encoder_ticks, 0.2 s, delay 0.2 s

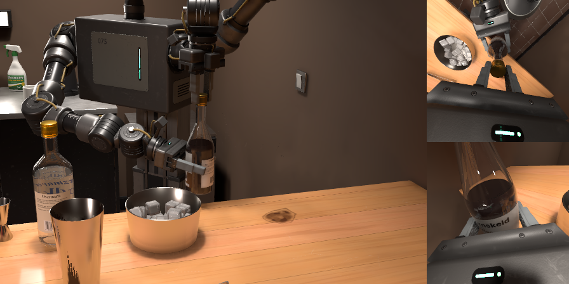R joints 61 -21 -93 74 -11 -1 -118, 328 417 104, -16 97 -18, 99 16 0, 71. L joints -2 135 20 134 -63 40 -134, 330 401 279, 0 0 -100, -95 30 0, 30. Torso joints 900. Camera 1399 985 582, -84 -43 -32, -46 89 3
2746,1809,992,2887,1926,2034,706,71,2024,3582,2271,3578,1333,2503,523,30,900

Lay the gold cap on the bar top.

2741,1810,992,2894,1931,2019,705,61,2029,3591,2264,3574,1341,2510,1092,0,901
